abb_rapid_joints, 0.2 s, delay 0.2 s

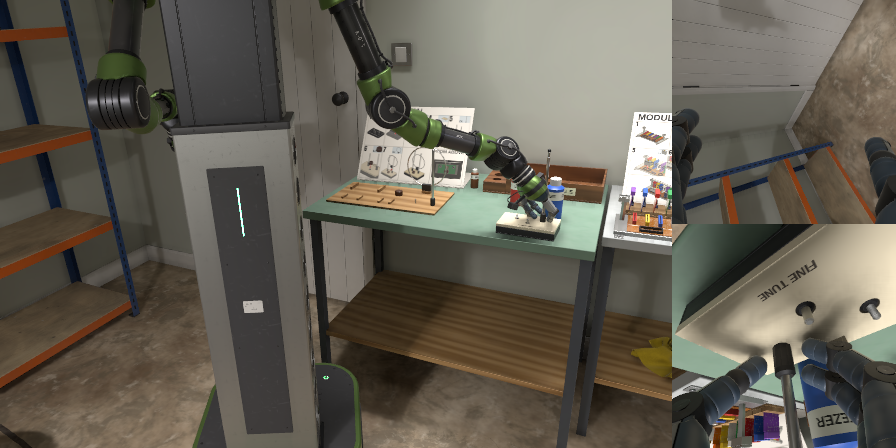R joints 82 14 56 -41 -35 -73, 153 -790 792, 34 -44 -83, 86 51 8, 27, tips 0 -22 145, 12 22 147, -12 21 147. L joints 1 -50 137 1 -67 -2, 316 222 991, 87 0 -50, -50 0 -87, 126, tips 0 75 145, 12 -74 147, -12 -74 147. Torso joints 746. Base. Camera -1258 -238 1367, 93 3 -37, 0 -100 -6
T_ROB_R: MoveAbsJ [82.3,14.2,56.1,-40.9,-35.3,-72.9], vmax, fine, tool0;
T_ROB_R: g_MoveTo 26.8;
T_ROB_R: Set_thumb [0.0,-22.2,145.5];
T_ROB_R: Set_index [11.5,22.4,147.0];
T_ROB_R: Set_middle [-11.5,21.0,146.5];
T_ROB_L: MoveAbsJ [1.4,-49.9,137.2,0.6,-67.4,-1.5], vmax, fine, tool0;
T_ROB_L: g_MoveTo 126.1;
T_ROB_L: Set_thumb [0.0,75.1,145.5];
T_ROB_L: Set_index [11.5,-74.0,146.6];
T_ROB_L: Set_middle [-11.5,-74.0,146.6];
Set_torso [745.9];
Set_base [0.0,0.0,0.0];

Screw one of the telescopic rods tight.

T_ROB_R: MoveAbsJ [90.2,17.4,51.3,4.5,-21.5,-136.6], vmax, fine, tool0;
T_ROB_R: Set_index [11.5,21.5,147.0];
T_ROB_R: Set_middle [-11.5,20.7,146.4];
T_ROB_L: MoveAbsJ [1.3,-49.9,137.2,0.5,-67.4,-1.4], vmax, fine, tool0;
T_ROB_L: Set_thumb [0.0,75.2,145.4];
T_ROB_L: Set_index [11.5,-74.1,146.5];
T_ROB_L: Set_middle [-11.5,-74.1,146.5];
Set_base [0.0,-0.1,0.0];
